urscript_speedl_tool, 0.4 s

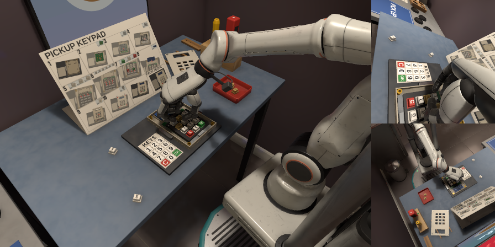R -17 624 604, 0 100 -1, -99 0 -16, 6, tips 24 47 155, 25 87 157, 9 61 105, -14 57 94, -30 55 84. Base. Camera 1542, 1 73 69, 100 -1 0

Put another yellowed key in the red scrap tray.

speedl(in_tool([0.001, -0.001, 0.004, 0.00, 0.00, 0.02]), a=5)
rq_move(243)
set_thumb([0.000, 0.000, 0.000])
set_index([0.000, 0.000, 0.000])
set_middle([0.000, 0.000, 0.000])
set_ring([0.000, 0.000, 0.000])
set_little([0.000, 0.000, 0.000])
set_base([0.000, 0.000, 0.000])
